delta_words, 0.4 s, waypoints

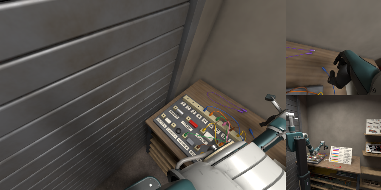R 633 593 274, -4 99 14, 96 0 27, 11, tips 17 28 106, 17 66 108, 6 44 74, -10 41 66, -21 39 60. Base. Head -25 52. Camera 1594, 0 79 62, 100 0 0

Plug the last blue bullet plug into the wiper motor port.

R right 38 down 121 near 17 tipaway 16 cw 22 tipleft 1 open 1t500500500i500500500m500500500r500500500l500500500 B500500500 E500500
